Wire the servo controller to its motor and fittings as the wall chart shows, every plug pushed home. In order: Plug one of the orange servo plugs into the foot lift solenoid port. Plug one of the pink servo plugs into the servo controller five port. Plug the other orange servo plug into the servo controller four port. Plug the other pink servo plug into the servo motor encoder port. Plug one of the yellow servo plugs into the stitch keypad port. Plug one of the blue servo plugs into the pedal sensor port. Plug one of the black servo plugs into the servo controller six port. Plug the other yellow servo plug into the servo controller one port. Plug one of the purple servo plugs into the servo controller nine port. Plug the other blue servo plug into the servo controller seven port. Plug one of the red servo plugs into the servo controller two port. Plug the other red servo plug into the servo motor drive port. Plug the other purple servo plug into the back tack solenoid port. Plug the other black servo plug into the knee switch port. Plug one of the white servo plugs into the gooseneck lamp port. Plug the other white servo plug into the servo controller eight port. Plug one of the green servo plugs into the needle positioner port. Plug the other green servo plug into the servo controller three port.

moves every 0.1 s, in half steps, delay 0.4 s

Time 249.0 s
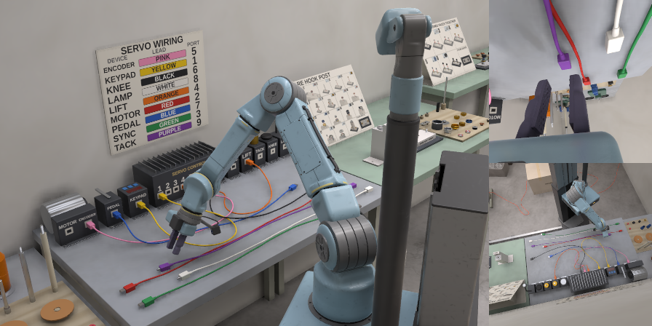C524 R444710572459587472557500418025e521606592

R470550480500510500500
R480536488
R490518494500502500500
hold
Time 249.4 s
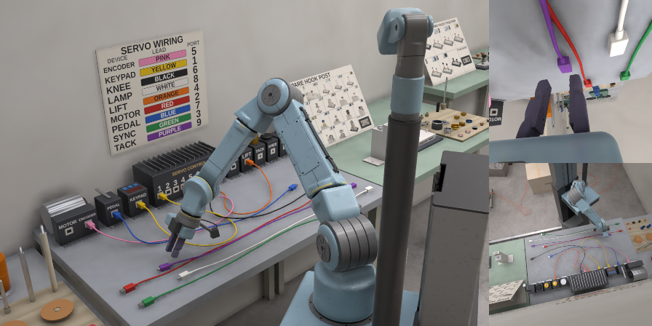C524 R442714571458587473554500416022e519607591

R502500500
R500502500500500500479
hold
hold
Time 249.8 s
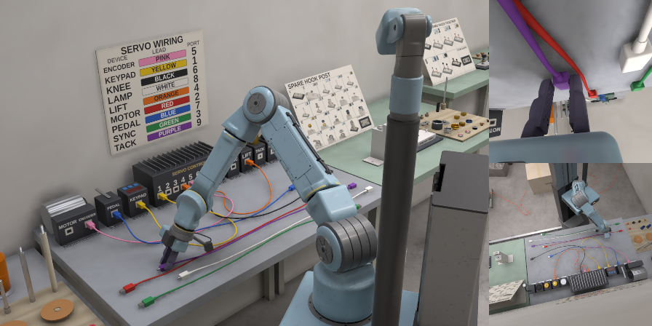C524 R438720569457587474551500414021e510612590

hold
hold
hold
hold
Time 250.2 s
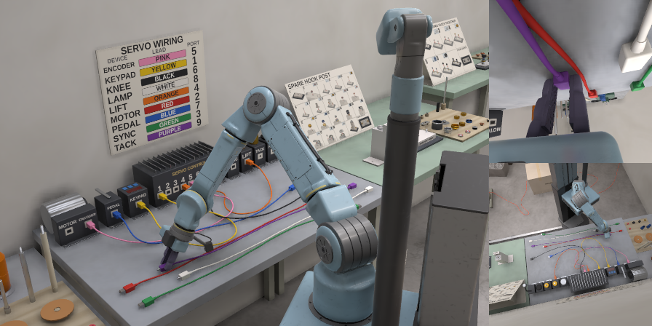C524 R438720568457587474551500414017e510612590

hold
R502470502500504500500
R504438510500510500500
R514424542500520500500
R522434578500532500500
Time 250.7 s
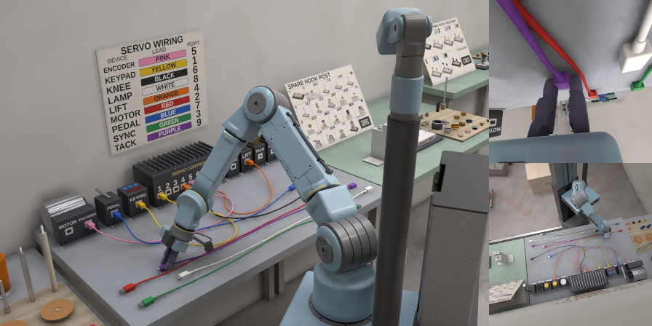C524 R438720568457587474551500414016e510612590

R531458604500542502500
R535484612500548502500
R537498616500552500500
R537500620500554500500
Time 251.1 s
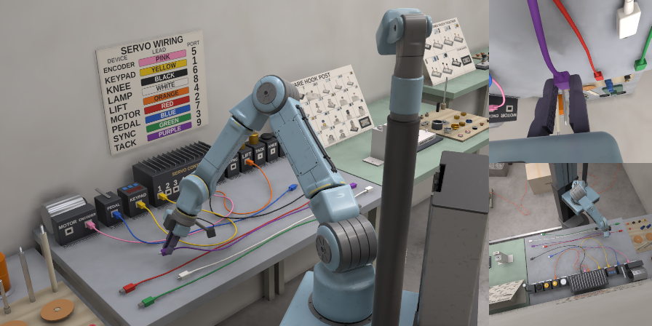C524 R440708575454587480541500409016e516604587

R535500618500554500500
R537500622500558500500
R537500620502558502500
R535500618502554502500
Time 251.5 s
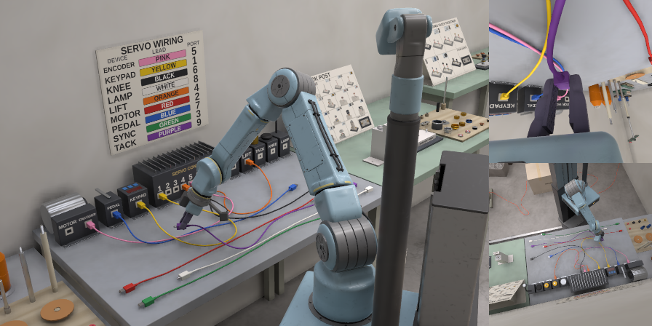C524 R448704599450586498505500400016e526599587

R537500622500552500500
R537500622500550500500
R535500620502546500500
R537498622502540500500
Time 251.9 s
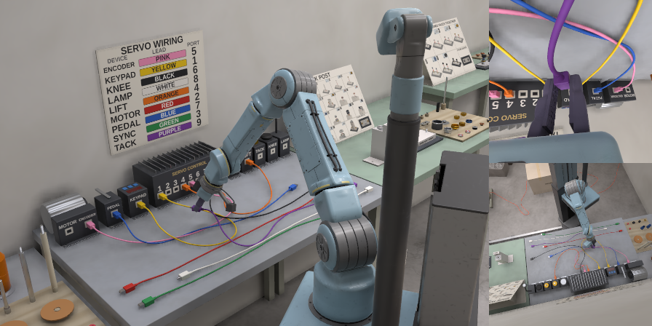C524 R455704622452586516468500405016e527599587

R539500618500526500500
R541500620500514500500
R541502620
R537504616
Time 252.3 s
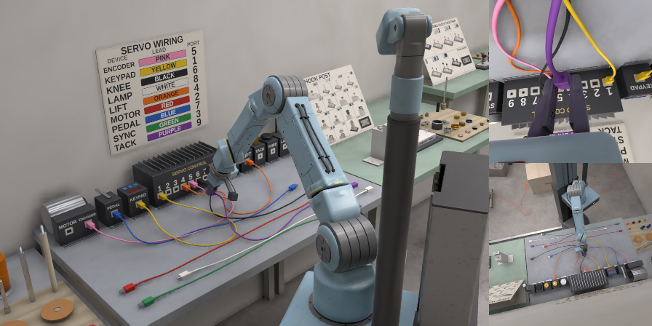C524 R464704652462586535432500427016e522603589

R529518604502500500500
R516532582
R498534556
R484528534
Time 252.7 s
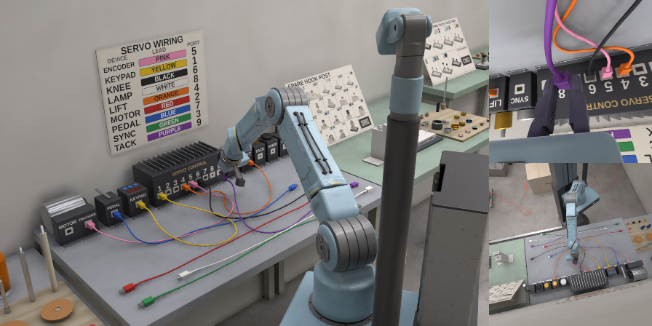C524 R473704679466586538425500433016e523613598

R484516512
R494506502
hold
hold
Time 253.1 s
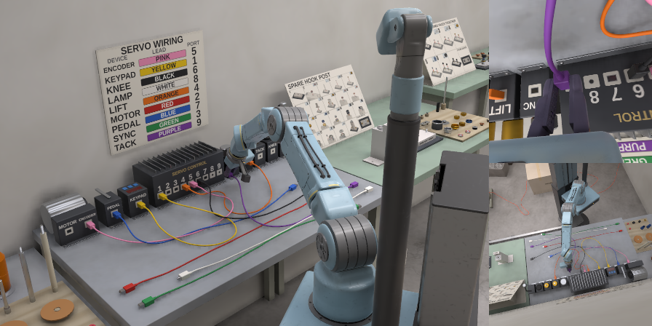C524 R476710695466586538425500433016e525630608

R492500510496500496500
R484498516494500494500
R482502514
R488500512
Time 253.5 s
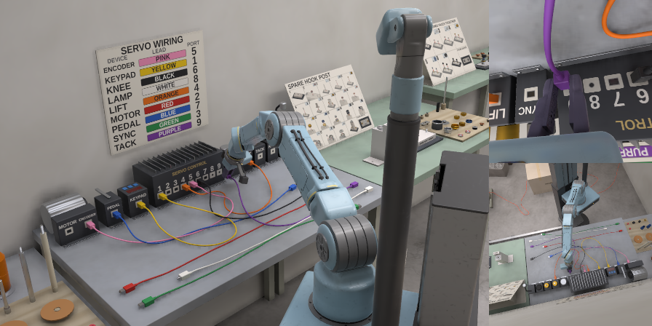C524 R474712696466586539425500433016e523634609

R490500514
R488500514
R488498514
R484498518504500502500
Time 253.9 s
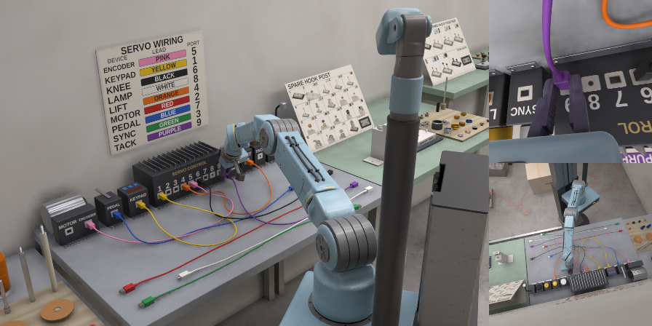C524 R472712699468588536425500433016e520640609

R484500518504500504500
R482498520506500506500
hold
R482500520
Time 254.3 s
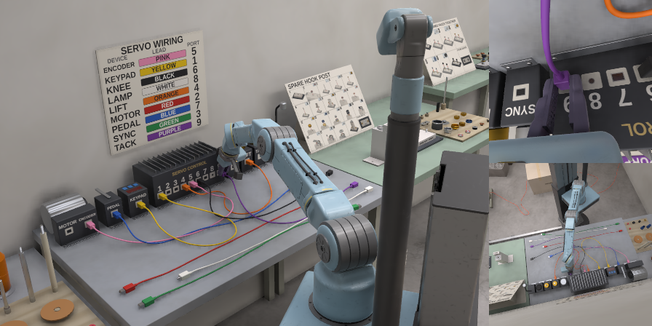C524 R470712701468588535425500434016e518646610

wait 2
R492500510504500502500
R500498500500500500500
R502498498
R502500498500500500510
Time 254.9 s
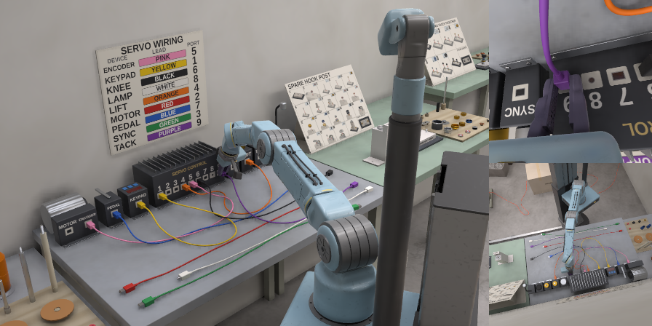C524 R470712701468588535425499434016e517648611

R500500498500500500505
hold
hold
R504494498
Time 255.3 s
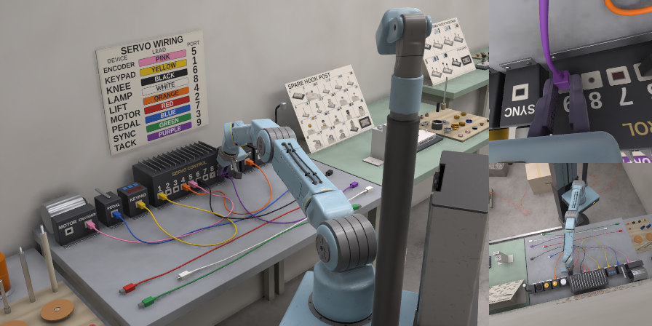C524 R470712701468588535425499434016e517646610

R512476488500502500500
R526458478500508500504
R550456472498528500500
R570468468498548498500
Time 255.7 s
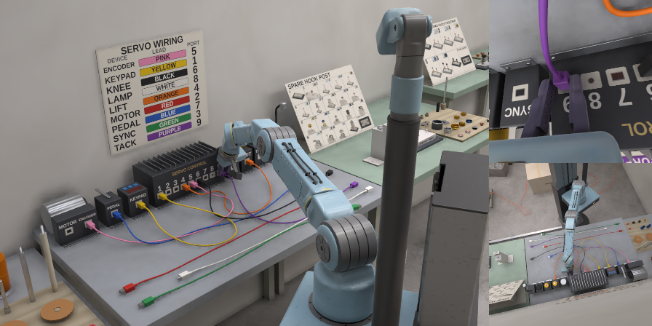C524 R470712701468588535425499434021e517646610

R578480470498558498500
R578490476498560500500
R574500480498560498500
R572502480498562498500
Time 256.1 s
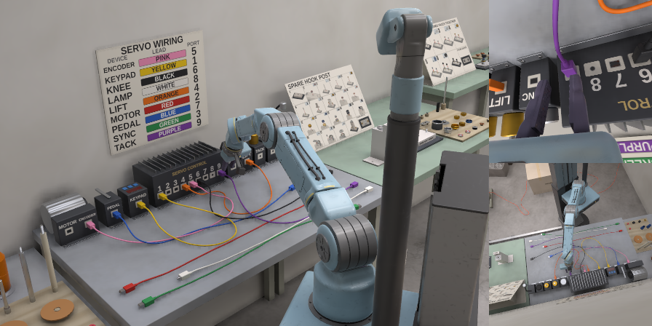C524 R476705697472588538419499442025e520632607

R570500480498564500500
R572502482496562500500
R574502482496562500500
R576504482496562498500
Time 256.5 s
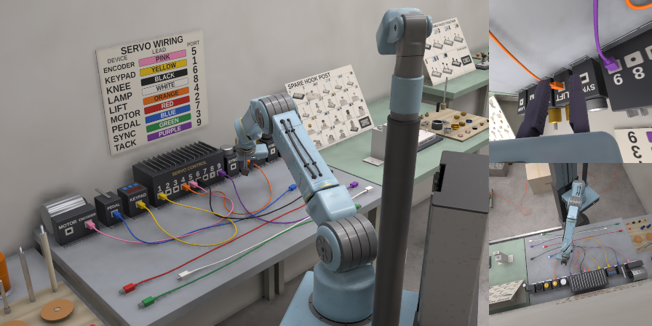C524 R493702691491589545402499482025e516618598

R580512484496560498500
R582522486498556500500
R564532496498542500500
R538538506498526500500
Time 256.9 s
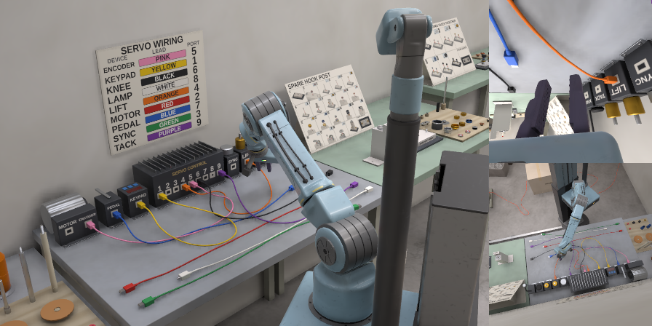C524 R509702686512590542404499530025e508617593

R518528508500514500500
hold
hold
hold
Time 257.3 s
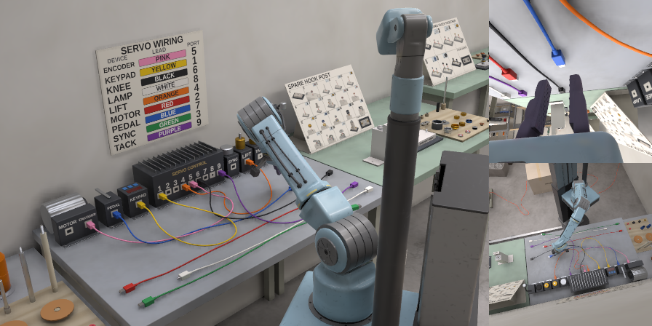C524 R525706683527591533424500564025e505622595

R512528510500488500500
R524554518500480500500
R524556520498484500500
R512538514
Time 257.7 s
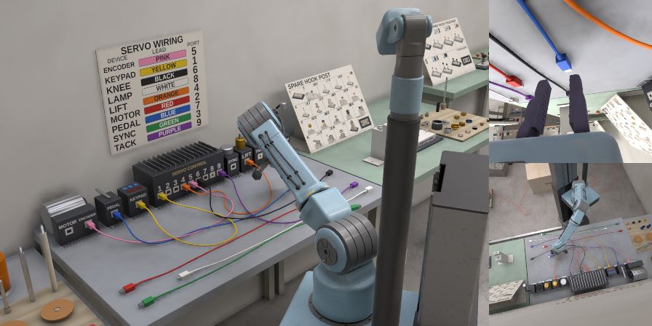C524 R527709684529591531428500569025e505625596

R506522506500498500500
R502508502
hold
R500500500500500500475
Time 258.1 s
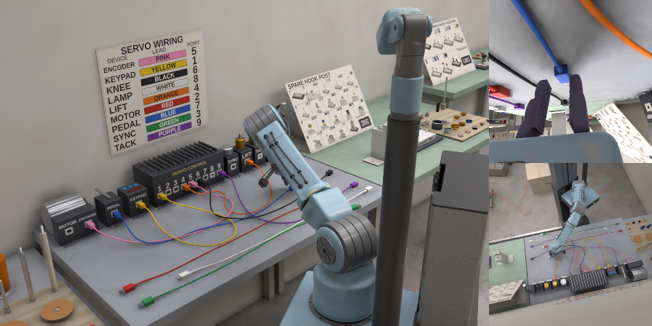C524 R531718687526591533421500562025e510629601

hold
hold
hold
hold
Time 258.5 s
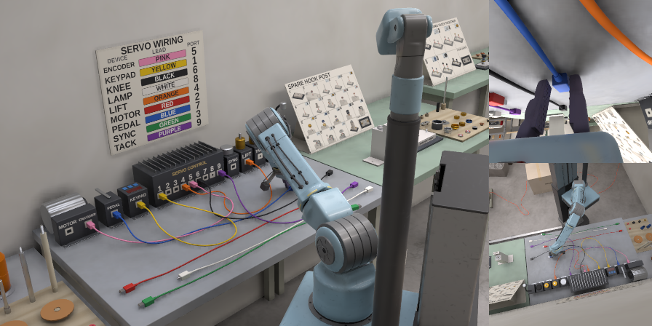C524 R532721688526591533421500561025e510631602

hold
hold
hold
R498466500500494500500
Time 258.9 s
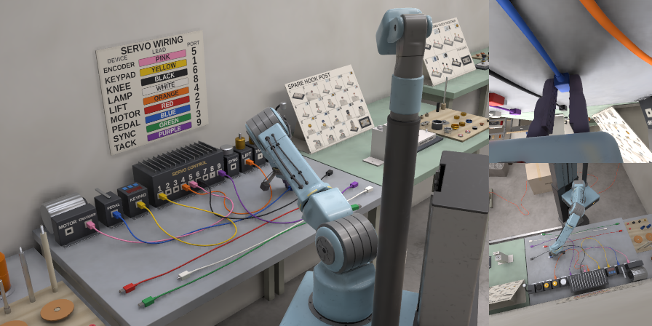C524 R532721688526591533421500561016e510631602

R490436498500484500500
R466424494500464500500
R438436492500448500500
R424456490502440500500
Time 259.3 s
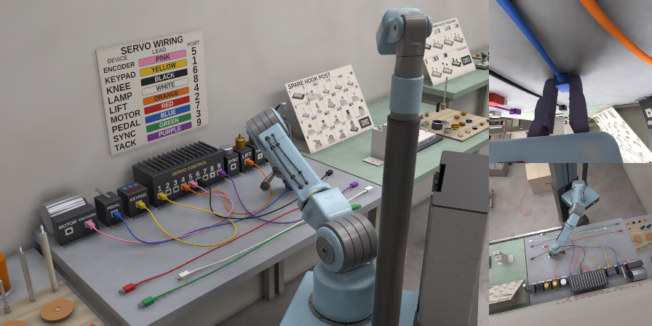C524 R532720688526591533420500561016e510631602

R418478488502438500500
R418494490500438500500
R422498490500438500500
R422500490500438500500
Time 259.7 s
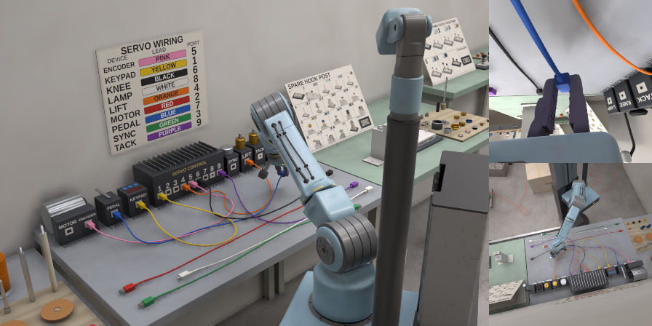C524 R522705687514591540406500534016e514619597

R422500488500440500500
R418502488500440500500
R414500490500442500500
R400502491500448502500
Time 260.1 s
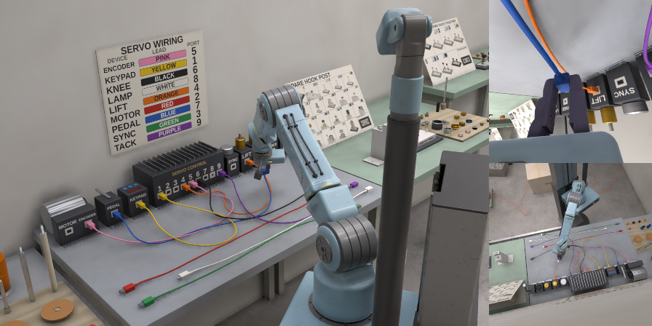C524 R505704685495590542401500487016e520613596

R390506491500458502500
R398522495500478500500
R412534502500492500500
R442536512
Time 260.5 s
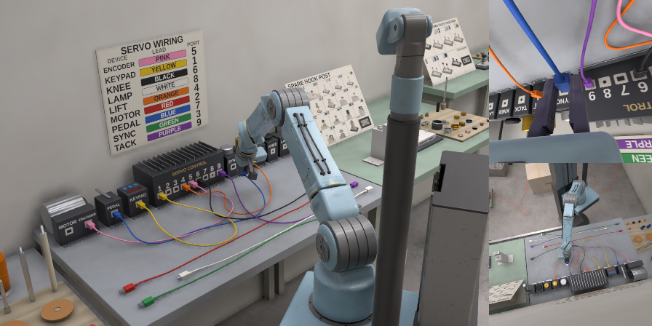C524 R489704683479591537414501450016e525615599

R470528520
R488516514
R496506504
R500498500
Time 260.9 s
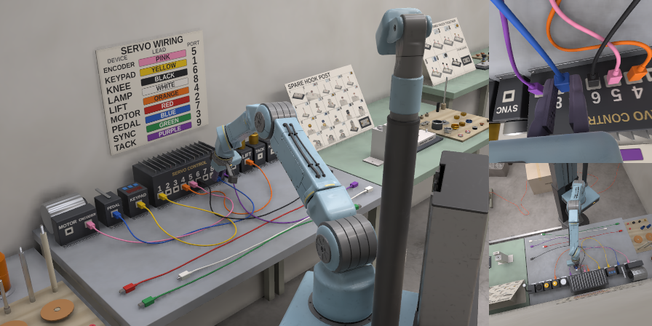C524 R465709682471590532426500433016e516625602

hold
R500500502
R494500508
R488500514498500498500
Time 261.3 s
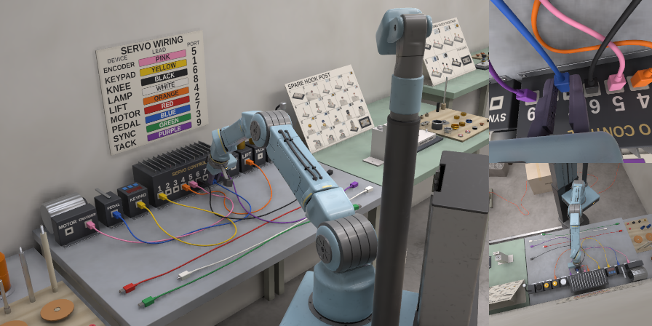C524 R462712685471590532425500433016e513632604

R486500514
R488500512
R490500512
R488498514502500502500
R486500516
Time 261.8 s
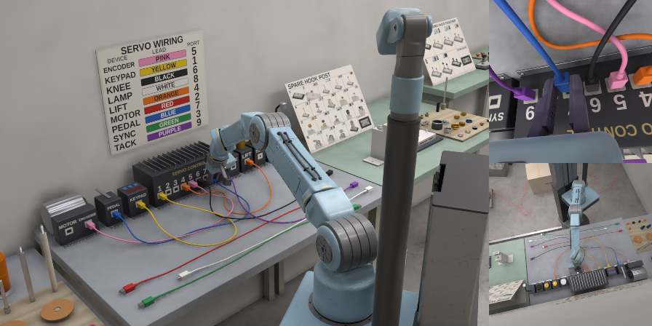C524 R461712687472591531425500433016e512635604

R484500518504500502500
R482500520506500504500
R484498520
R482498520506500504500
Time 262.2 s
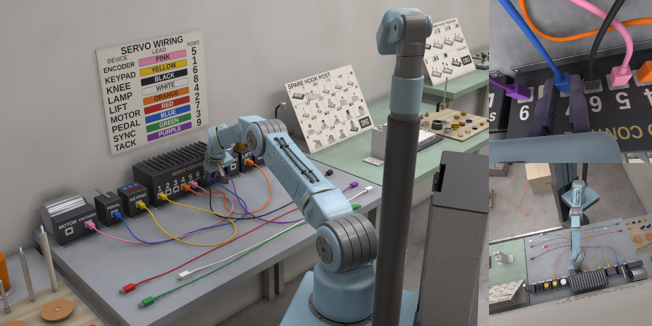C524 R459712689472591531425500434016e510639605

hold
hold
R492500510504500502500
R500500502500500500500
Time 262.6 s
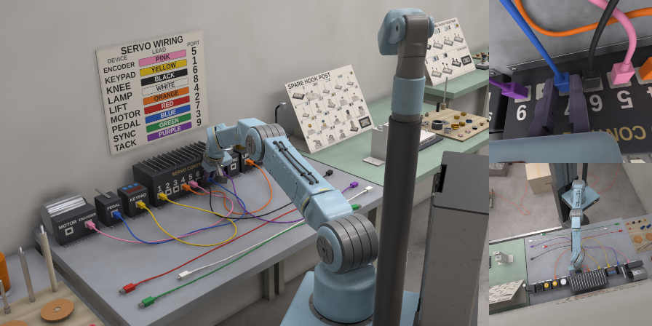C524 R458712690472591531425500434016e509643606

R502500498
R502500498500500500510
R502500498500500500505
hold
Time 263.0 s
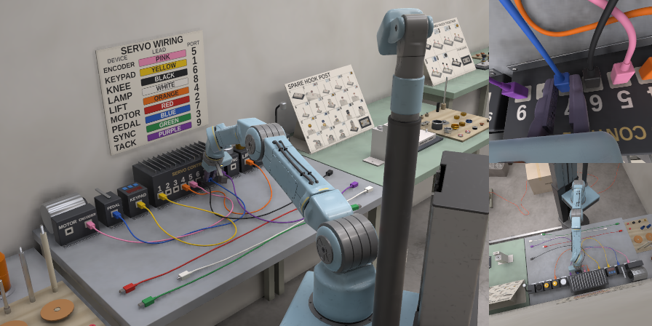C524 R458712690473591531425500434016e509642606

hold
R502496500
R510478492
R524458482500504500504
